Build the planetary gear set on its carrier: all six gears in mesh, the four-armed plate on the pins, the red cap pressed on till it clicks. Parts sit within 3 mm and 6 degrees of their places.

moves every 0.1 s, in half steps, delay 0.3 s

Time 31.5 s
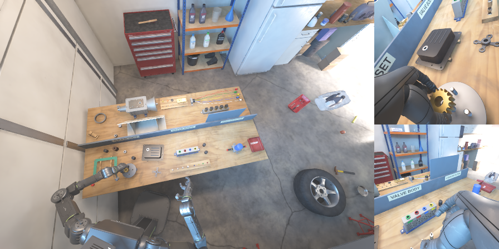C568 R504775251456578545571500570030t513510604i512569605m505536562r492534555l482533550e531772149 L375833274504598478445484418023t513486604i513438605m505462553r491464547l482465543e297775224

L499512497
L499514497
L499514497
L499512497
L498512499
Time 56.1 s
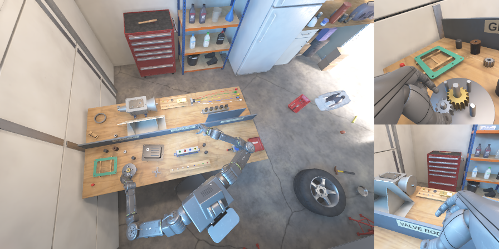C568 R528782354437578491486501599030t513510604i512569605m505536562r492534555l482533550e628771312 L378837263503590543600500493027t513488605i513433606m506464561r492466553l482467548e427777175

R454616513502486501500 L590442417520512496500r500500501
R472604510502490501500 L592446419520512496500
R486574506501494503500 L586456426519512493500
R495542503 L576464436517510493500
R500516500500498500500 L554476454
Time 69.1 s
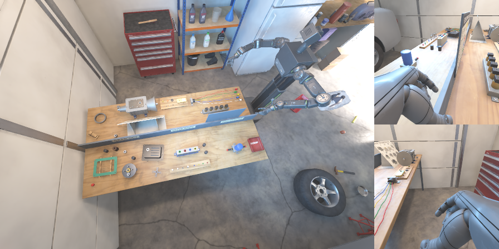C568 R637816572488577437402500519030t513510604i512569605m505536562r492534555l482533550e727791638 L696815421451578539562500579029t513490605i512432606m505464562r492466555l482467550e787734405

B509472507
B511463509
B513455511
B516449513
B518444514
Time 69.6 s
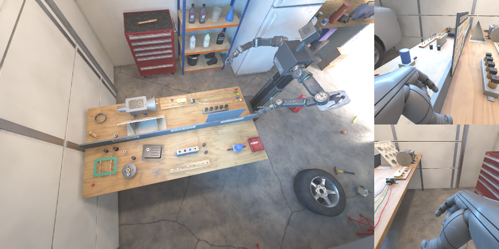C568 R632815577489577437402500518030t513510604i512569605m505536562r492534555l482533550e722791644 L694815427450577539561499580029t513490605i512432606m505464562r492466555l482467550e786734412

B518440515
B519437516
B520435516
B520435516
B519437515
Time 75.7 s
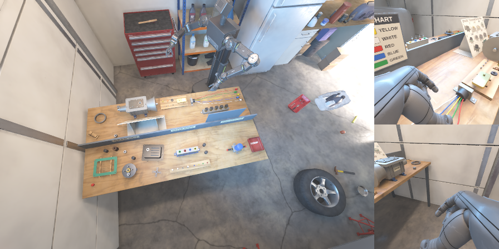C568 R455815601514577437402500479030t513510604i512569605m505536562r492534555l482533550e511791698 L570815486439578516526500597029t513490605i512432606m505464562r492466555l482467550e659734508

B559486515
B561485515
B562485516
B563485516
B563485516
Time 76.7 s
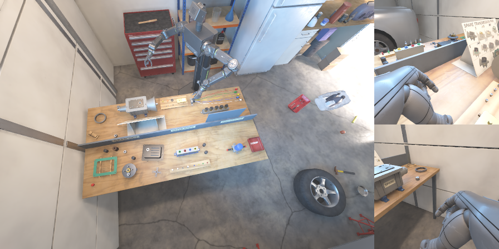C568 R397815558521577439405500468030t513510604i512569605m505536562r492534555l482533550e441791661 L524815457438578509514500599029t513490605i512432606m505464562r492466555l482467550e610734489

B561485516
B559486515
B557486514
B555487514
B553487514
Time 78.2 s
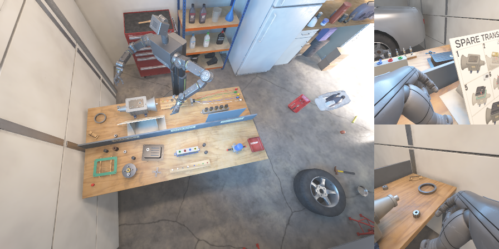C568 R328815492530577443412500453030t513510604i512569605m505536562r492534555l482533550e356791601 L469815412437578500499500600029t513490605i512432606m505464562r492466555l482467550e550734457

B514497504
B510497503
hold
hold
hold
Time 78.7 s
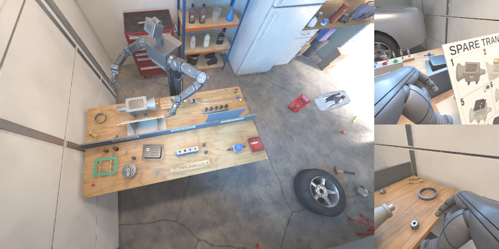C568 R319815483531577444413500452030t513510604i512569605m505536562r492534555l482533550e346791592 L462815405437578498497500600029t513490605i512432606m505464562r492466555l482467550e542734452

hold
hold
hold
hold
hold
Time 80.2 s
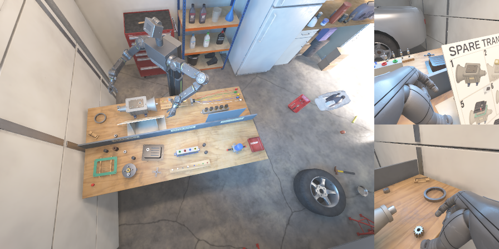C568 R315825469537576446417501444030t513510604i512569605m505536562r492534555l482533550e344795577 L461815405437578498497500600029t513490605i512432606m505464562r492466555l482467550e541734452

R491576474499490502500
R497550489
hold
hold
R499502502500500500500
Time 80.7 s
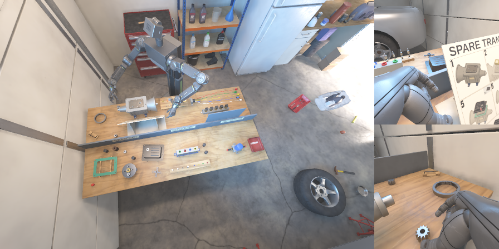C568 R312843456543575450424500435030t513510604i512569605m505536562r492534555l482533550e347798559 L461815405437578498497500600029t513490605i512432606m505464562r492466555l482467550e541734452

R499500502
hold
hold
R505512489
R510528476
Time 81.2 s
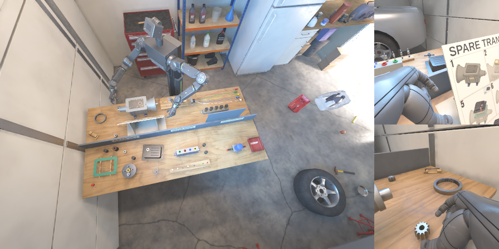C568 R312846456543575451425500434030t513510604i512569605m505536562r492534555l482533550e348798556 L462815405437578498497500600029t513490605i512432606m505464562r492466555l482467550e541734452

R514540462
R512542460
R513538466
R509536478500500500500t500504500i500497500
R505530489t500506500i500495500
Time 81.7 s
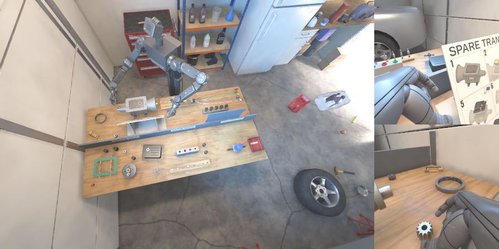C568 R313850452544575451425500434030t513510604i512569605m505536562r492534555l482533550e350799551 L461815405437578498497500600029t513490605i512432606m505464562r492466555l482467550e541734452

R503528499t500506500i500495500
R501518503t500505500i500495500
Rt500504500i500495500
Rt500503500i500495500
Rt500504500i500495500
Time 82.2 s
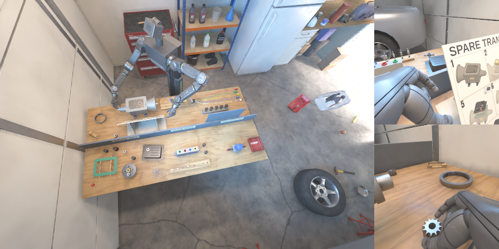C568 R314857447544575451425500434023t513515604i512565605m505536562r492534555l482533550e354798540 L462815405437578498497500600029t513490605i512432606m505464562r492466555l482467550e541734452

Rt500499500i500495500
Rt500501500i501498500
Rt500506499i501494499m500500499r500500499l501500499
Rt500512498i501491498m500500497r500500497l501500498
R501498503
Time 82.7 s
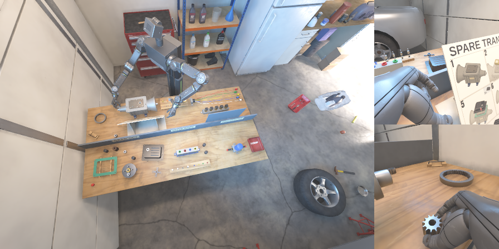C568 R314859447544575451425500434017t513518605i512560605m505536562r492534555l482533550e354798539 L462815405437578498497500600029t513490605i512432606m505464562r492466555l482467550e541734452

Rt501508499i501493499m500500497l501500498
Rt501507499m500500497r500500498l500500498
Rr500500498l500500498
Rm500500497r500500498l500500498
hold
R501498504
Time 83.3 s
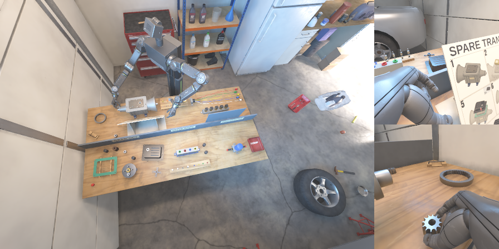C568 R314859447544575451425500434015t513519605i513559606m506536558r492534552l483533547e354798539 L462815405437578498497500600029t513490605i512432606m505464562r492466555l482467550e541734452

Rm500501499r500501499l500501499
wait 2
R499472504 L502478501500490500500
R500446506r499501499 L503458497501480498500
R509422519 L506434494503470497500
R522412538498502499500t501508498i500491497l500501499 L509422490503464497500
R536410559498504499500t501510498i501490497m500500499r500501499 L512414487503460497500
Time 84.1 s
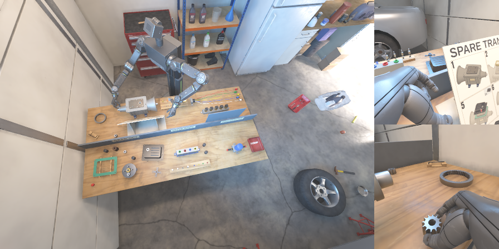C568 R314857447544575451425500434016t513519605i513559606m506537555r492535550l482534545e354798540 L462814404437578497494499600029t513490605i512432606m505464562r492466555l482467550e541733452

R546410575498506499500t501512497i501489497m500500498r500501498l500501499 L514412483504456495500
R553412585498506499500t502513497i502488497l500500499e480494626 L515412478504456495500e484448510
R556416589499506497500t502515496i502486496l500500499e486488619 L516412476504456495500e483450507
R557422593499504497500 L516414474503456497500e482456505
R559426594499504497500 L516418474503458497500
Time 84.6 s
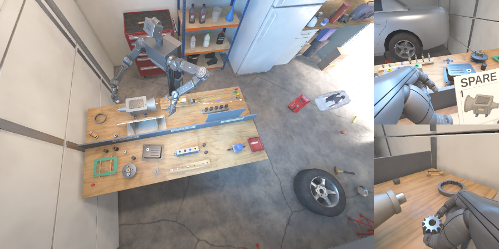C568 R320840457542575449423500436015t513519604i512558605m506537554r491536548l482535544e348799561 L464797400442579482467498594029t513490605i512432606m505464562r492466555l482467550e540723455

R560430596501504498500 L515430478503464497500
R560432598500504500500 L514444481501470496500
R560436598500504500500 L510464488501482498500
R557440595500504500500
R552448583501504498500
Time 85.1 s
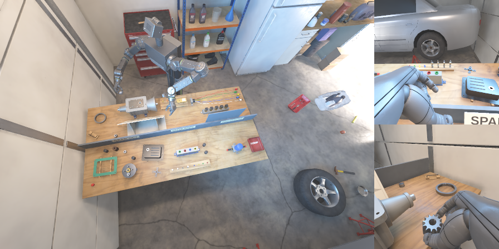C568 R331824475540575447420500440015t514520604i512558605m506537553r491536547l481535543e347796585 L467781394452582468441497581029t513490605i512432606m505464562r492466555l482467550e537713456

R542458567
R526474544501502498500
hold
R503496509
hold
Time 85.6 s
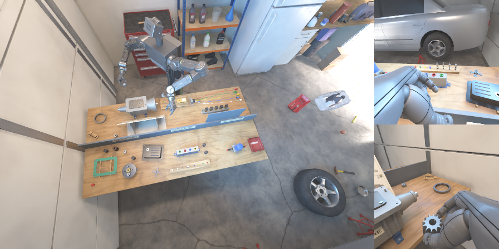C568 R342813493538575446418500442015t514520604i512558605m506537553r491536547l481535543e348787604 L468778393454582465436497577029t513490605i512432606m505464562r492466555l482467550e536712456

R501498503
Rt500514496i503485496
R501492503 L501494503
R501480503e498480499 L501480503e496480499
R501462503e498462499 L501462503e496462499
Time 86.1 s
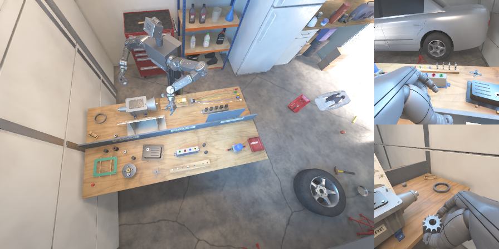C568 R343813494538575446418500443015t514520604i512558605m506537553r491536547l481535543e348785607 L468778393454582465436497577029t513490605i512432606m505464562r492466555l482467550e536712456

R499446502e498446499 L501444503e498446499
R501438503e498440499 L501436503e499440502
R501436503e498440499 L501436503e500440500
R501444503e500444500 L501446503e499446496
R499462502e502458501 L501462503e499460496
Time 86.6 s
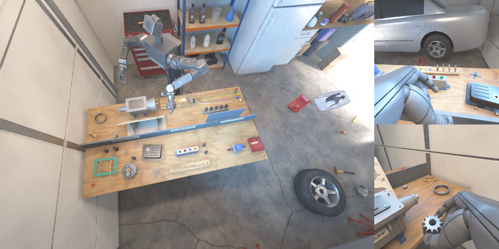C568 R343806494538575446418500443015t512520604i514558605m506537553r491536547l481535543e348780607 L468771393454582465436497577029t513490605i512432606m505464562r492466555l482467550e535707456

hold
Rt503514497
hold
hold
B502499499
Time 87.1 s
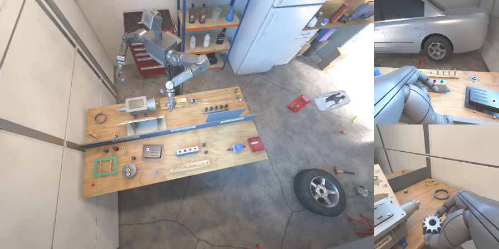C568 R343798494538575446418500443015t512520604i514558605m506537553r491536547l481535543e348769607 L468763393454582465436497577029t513490605i512432606m505464562r492466555l482467550e535697456

B507494494
B514488487
B522481481
B529476476
B535470470
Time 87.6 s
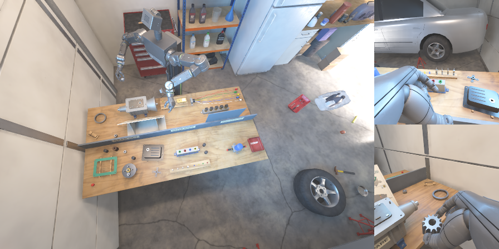C568 R341797495537575446417500444015t514520604i514558605m506537553r491536547l481535543e347769608 L465763392453582466437497578029t513490605i512432606m505464562r492466555l482467550e533697455

B540465465
B544461462
B547459459
B549457456
B551455455
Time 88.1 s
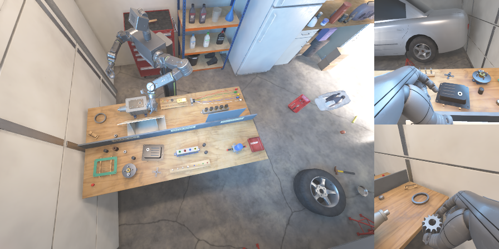C568 R311798504531575442412500453015t514520604i514558605m506537553r491536547l481535543e332769615 L423763388450582471446497584029t513490605i512432606m505464562r492466555l482467550e502697445

B551455456
R501498504 B550456457
B547458458
B544461461
B540466465
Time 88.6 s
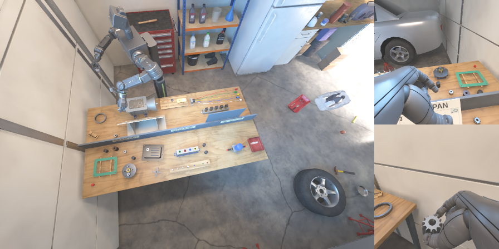C568 R269798525521575437405500468015t514520604i514558605m506537553r491536547l481535543e309769630 L360763392446582480461497592029t513490605i512432606m505464562r492466555l482467550e449697434

B535470470
B529475475
B522481481
B515488487
B508494493
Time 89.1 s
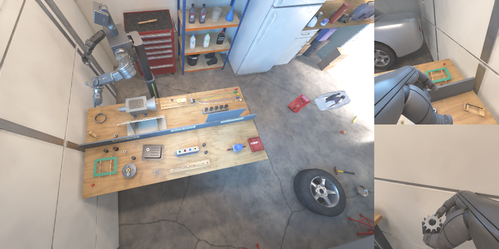C568 R238798547513575435402500481015t514520604i514558605m506537553r491536547l481535543e291769647 L311763403444582487473497596029t513490605i512432606m505464562r492466555l482467550e402696433

hold
hold
hold
hold
hold
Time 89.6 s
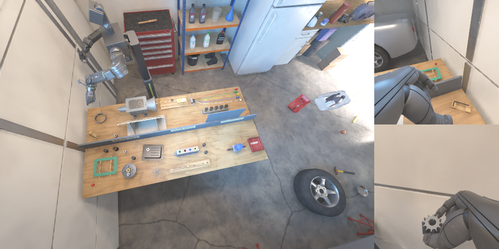C568 R232798553510575435401500485015t514520604i514558605m506537553r491536547l481535543e286769652 L299762406444582489477497597029t513490605i512432606m505464562r492466555l482467550e388696434

hold
hold
hold
hold
hold
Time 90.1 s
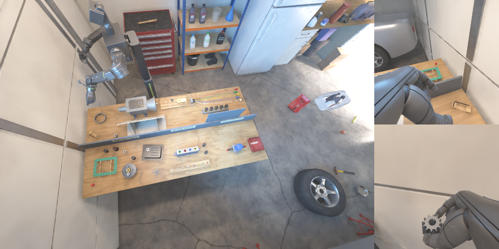C568 R231798552511575435401500485015t514520604i514558605m506537553r491536547l481535543e286769652 L299763406444582489477497597029t513490605i512432606m505464562r492466555l482467550e388697433

hold
L503502499
L516514482500492500500
L531532459501484498500
L544558440501476498500
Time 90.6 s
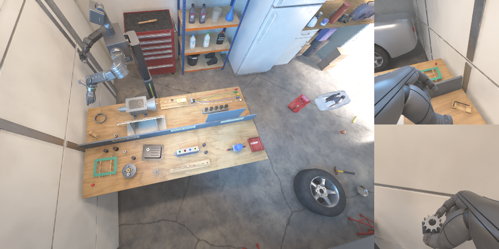C568 R232798552510575435401500485015t514520604i514558605m506537553r491536547l481535543e286769652 L299763406444582489477497597029t513490605i512432606m505464562r492466555l482467550e388697433

L551580430501470498500
L551596428501466498500e489560469
L551606430499466496500e487576467
L548612433499464496500e487590467
L547616437499464496500
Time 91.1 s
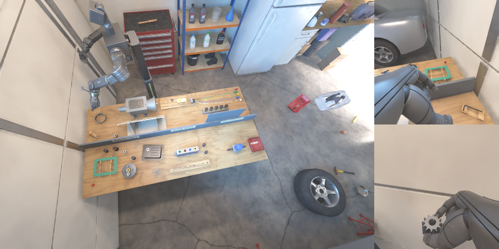C568 R232798553510575435401500485015t514520604i514558605m506537553r491536547l481535543e286769652 L306773396446583482464497593029t513490605i512432606m505464562r492466555l482467550e388701431

L545618441499464496500
L542620446501464496500
Rt503515496i501486496 L539622449501464498500
L538626453499464497500
L534630458499464496500
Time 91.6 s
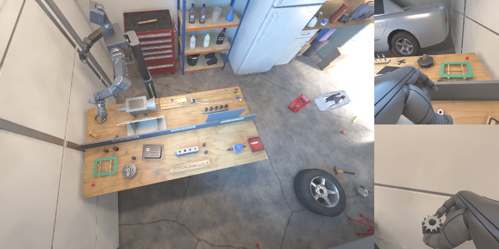C568 R232798552510575435401500485015t514520604i514558605m506537553r491536547l481535543e286769652 L315796381455584470442498581029t513490605i512432606m505464562r492466555l482467550e386720425

L530634465499464496500
L523634474501464496500
Rt500514496 L517632480499466497500
L510620488499470497500e434606536
L506600495499474497500
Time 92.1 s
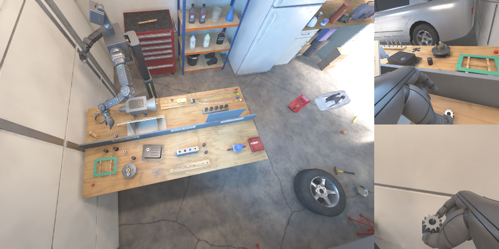C568 R232797552510575435401500485015t516520604i512558605m506537553r491536547l481535543e286769652 L322823371466585461423499564029t513490605i512432606m505464562r492466555l482467550e384752427

L502564501
hold
hold
L501500503500498500500
Rt499514497
